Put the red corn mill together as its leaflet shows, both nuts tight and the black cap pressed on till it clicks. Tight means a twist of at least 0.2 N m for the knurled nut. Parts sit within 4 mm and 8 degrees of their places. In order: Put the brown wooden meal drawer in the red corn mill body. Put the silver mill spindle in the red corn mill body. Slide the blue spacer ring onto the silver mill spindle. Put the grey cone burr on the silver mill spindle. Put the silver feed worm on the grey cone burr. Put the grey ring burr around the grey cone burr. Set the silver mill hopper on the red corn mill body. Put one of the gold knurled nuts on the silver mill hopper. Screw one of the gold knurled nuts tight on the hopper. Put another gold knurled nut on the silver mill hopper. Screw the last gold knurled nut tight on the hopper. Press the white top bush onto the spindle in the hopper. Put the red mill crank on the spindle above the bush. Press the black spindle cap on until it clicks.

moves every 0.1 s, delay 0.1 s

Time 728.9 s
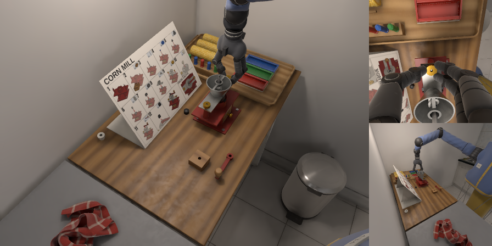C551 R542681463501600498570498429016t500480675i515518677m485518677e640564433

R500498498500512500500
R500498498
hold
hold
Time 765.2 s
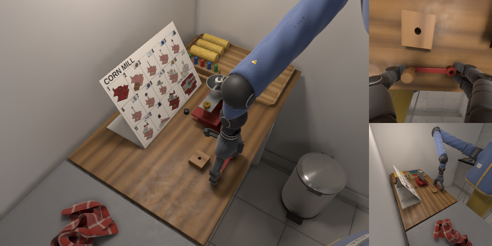C551 R533711381500600500555500584116t500429676i515567678m485568678e606566432

Ri500494500m500494500
Rt500504500i500493500m500494500
Rt500501501i500497501m500498501
Rt500504501i500496501m500496501
Rt500508501i500493501m500494501
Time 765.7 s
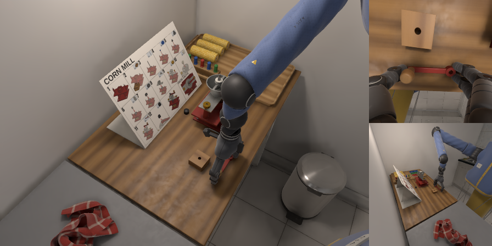C551 R533711381500600501555499584109t500432676i515563677m485564678e605566432

hold
Rt500509500i500491500m500492500
Rt500508501
Rm500491501
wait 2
R500489499499501500500
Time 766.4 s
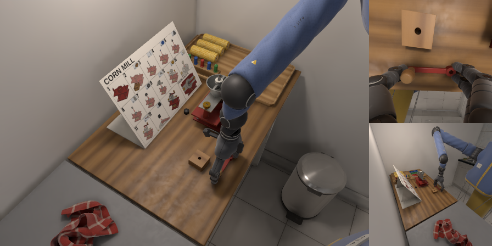C551 R533711381500600501555499584107t500433676i515562678m485564678e605565432

R500477499499503500500
R500465501500508501500
R499458503500515501500e523475493
R499456508500523500500
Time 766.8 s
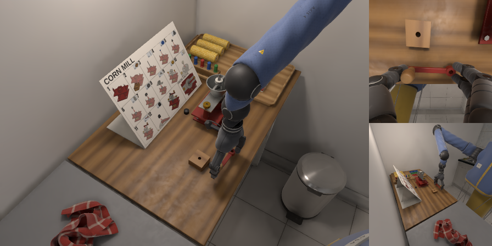C551 R533701381499600500562500579107t500434676i515562678m485564678e610561431

R499459510500530499500
R499463512500533499500
R500468514500533499500e521487495
R499470516500532500500e520488495
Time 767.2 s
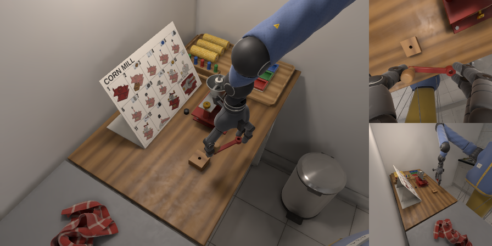C551 R533684386500600500589500545107t500434676i515562678m485564678e620551428

R500471517500532499500e520491496
R500472519500532499500e518493497
R500474521501532500500e517495497
R499475523501533500500e516496498
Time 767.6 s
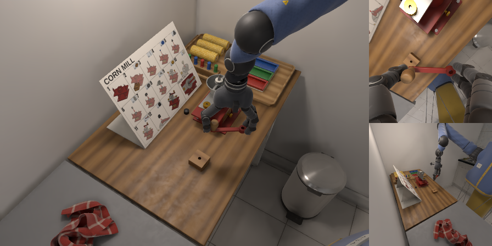C551 R533672395500600500600500498107t500434676i515562678m485564678e628546426

R499477523500533500500e513498497
R499477524500532499500
R500479525501532499500
R500480526501532500500
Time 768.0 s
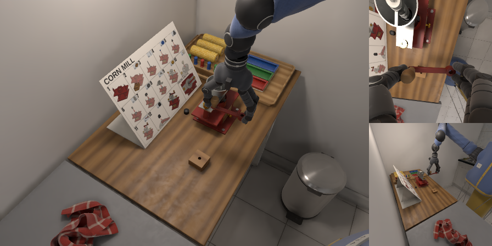C551 R533663406500600499587499451107t500434676i515562678m485564678e634544424

R499482527501532500500e510500500
R500483528501533500500e507500499
R499484528501533499500e504492495
R500485529501532499500e502487492
